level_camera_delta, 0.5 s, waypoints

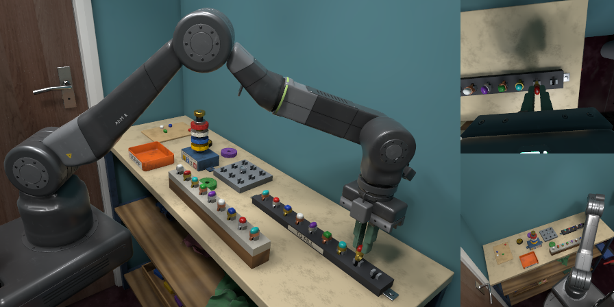R 281 470 567, 0 100 0, 59 0 -81, 10. Base. Camera 541, 1 43 90, 100 -3 0

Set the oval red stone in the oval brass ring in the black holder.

R499520500500500500490 B500500500
